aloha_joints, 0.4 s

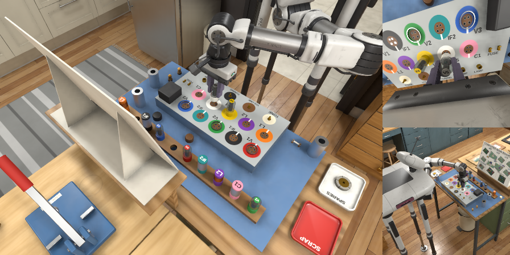R joints -59 103 79 122 73 93 116, 633 -29 984, 0 0 -100, -1 -100 0, 26. Torso joints 614. Base. Camera 1123 299 1572, -45 -39 -80, -66 75 0
[-1.028, 1.795, 1.371, 2.130, 1.274, 1.620, 2.018, 0.23, 0.614, 0.000, 0.000, 0.000]

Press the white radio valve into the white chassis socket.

[-1.029, 1.783, 1.383, 2.137, 1.293, 1.612, 2.041, 0.01, 0.614, 0.000, 0.000, 0.000]
